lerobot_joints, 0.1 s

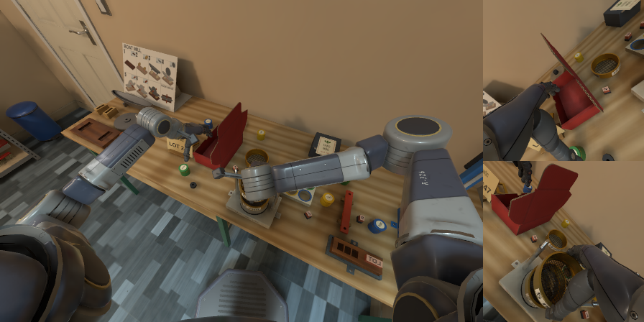R joints 14 83 -109 109 42 -87 112, 423 -15 167, -1 0 -100, 99 -13 -1, 96, tips 15 -12 122, 21 109 121, 4 107 125, -13 104 121, -28 100 105. L joints 53 59 -77 87 55 -63 3, 569 210 174, 0 0 -100, -91 42 0, 96, tips 15 26 115, 21 -119 115, 4 -120 117, -12 -120 113, -28 -114 95. Torso joints 641. Base. Camera 109 7 714, 60 5 -80, 8 -100 0
{"right_j1.pos": 13.7, "right_j2.pos": 83.4, "right_j3.pos": -109.0, "right_j4.pos": 108.7, "right_j5.pos": 42.0, "right_j6.pos": -86.8, "right_j7.pos": 111.5, "right_grip.pos": 100, "right_thumb_x.pos": 15.0, "right_thumb_y.pos": -12.4, "right_thumb_z.pos": 121.5, "right_index_x.pos": 21.2, "right_index_y.pos": 109.0, "right_index_z.pos": 121.2, "right_middle_x.pos": 4.2, "right_middle_y.pos": 106.8, "right_middle_z.pos": 125.5, "right_ring_x.pos": -12.6, "right_ring_y.pos": 104.0, "right_ring_z.pos": 121.4, "right_little_x.pos": -27.6, "right_little_y.pos": 99.6, "right_little_z.pos": 104.8, "left_j1.pos": 52.7, "left_j2.pos": 58.5, "left_j3.pos": -76.8, "left_j4.pos": 87.5, "left_j5.pos": 55.1, "left_j6.pos": -62.8, "left_j7.pos": 3.3, "left_grip.pos": 100, "left_thumb_x.pos": 14.8, "left_thumb_y.pos": 26.3, "left_thumb_z.pos": 114.8, "left_index_x.pos": 21.3, "left_index_y.pos": -119.3, "left_index_z.pos": 115.5, "left_middle_x.pos": 4.1, "left_middle_y.pos": -119.8, "left_middle_z.pos": 116.7, "left_ring_x.pos": -12.2, "left_ring_y.pos": -120.0, "left_ring_z.pos": 113.0, "left_little_x.pos": -27.9, "left_little_y.pos": -114.0, "left_little_z.pos": 95.0, "t1.pos": 640.5, "forward.pos": 0.0, "left.pos": 0.0, "turn_left.pos": 0.0}

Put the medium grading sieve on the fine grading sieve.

{"right_j1.pos": 13.3, "right_j2.pos": 81.0, "right_j3.pos": -112.3, "right_j4.pos": 107.0, "right_j5.pos": 38.6, "right_j6.pos": -84.8, "right_j7.pos": 113.4, "right_grip.pos": 94, "right_thumb_x.pos": 14.7, "right_thumb_y.pos": 6.7, "right_thumb_z.pos": 124.5, "right_index_x.pos": 19.4, "right_index_y.pos": 98.9, "right_index_z.pos": 124.2, "right_middle_x.pos": 5.2, "right_middle_y.pos": 88.9, "right_middle_z.pos": 127.1, "right_ring_x.pos": -12.6, "right_ring_y.pos": 104.2, "right_ring_z.pos": 121.5, "right_little_x.pos": -28.3, "right_little_y.pos": 102.2, "right_little_z.pos": 102.9, "left_j1.pos": 52.7, "left_j2.pos": 58.6, "left_j3.pos": -76.8, "left_j4.pos": 87.5, "left_j5.pos": 55.2, "left_j6.pos": -62.9, "left_j7.pos": 3.4, "left_grip.pos": 100, "left_thumb_x.pos": 14.7, "left_thumb_y.pos": 26.4, "left_thumb_z.pos": 114.7, "left_index_x.pos": 21.4, "left_index_y.pos": -119.5, "left_index_z.pos": 115.1, "left_middle_x.pos": 4.1, "left_middle_y.pos": -120.2, "left_middle_z.pos": 116.8, "left_ring_x.pos": -12.1, "left_ring_y.pos": -120.0, "left_ring_z.pos": 112.9, "left_little_x.pos": -28.7, "left_little_y.pos": -116.7, "left_little_z.pos": 92.2, "t1.pos": 638.8, "forward.pos": -0.1, "left.pos": 0.1, "turn_left.pos": 0.0}
